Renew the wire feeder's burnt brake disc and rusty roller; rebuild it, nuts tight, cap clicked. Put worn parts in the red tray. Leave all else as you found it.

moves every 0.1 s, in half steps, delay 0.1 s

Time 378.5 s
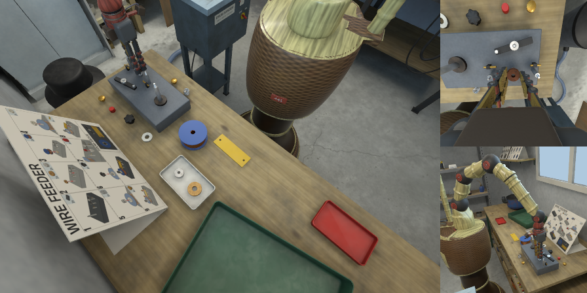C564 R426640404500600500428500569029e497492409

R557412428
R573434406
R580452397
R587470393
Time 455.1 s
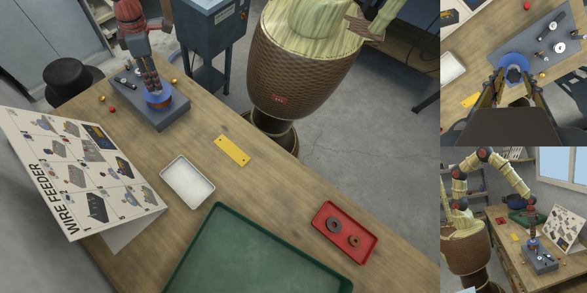C564 R450627373500600500461500592044e515479395

R502496500502378502500
R502496500502378500500
R502496500500378500500
R502496500500378500500
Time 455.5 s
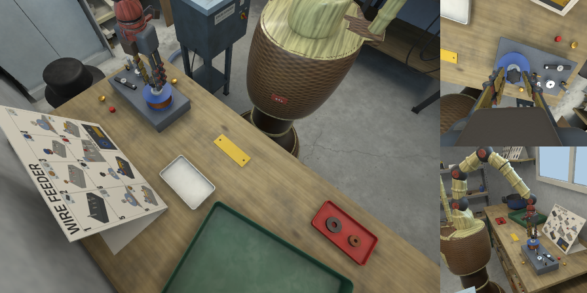C564 R450627373500600500405500531044e516478394

R504498502500378500500
R502496500502376500500
R502496500502376502500
R502496500500376502500
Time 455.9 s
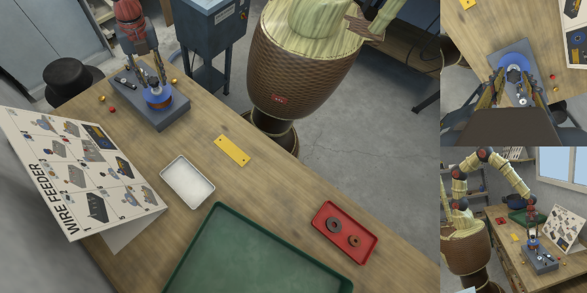C564 R450627373500600500414500448044e515479394

R504498500500378500500
R504496500502384500480
R502496500502420500500
R504496500500462500500
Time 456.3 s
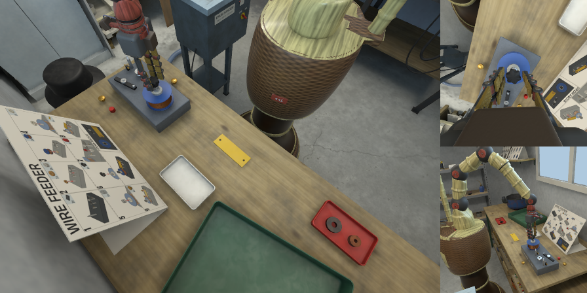C564 R450627372500600500482500402044e516479394

R502496502500490500500
hold
R502496500
hold
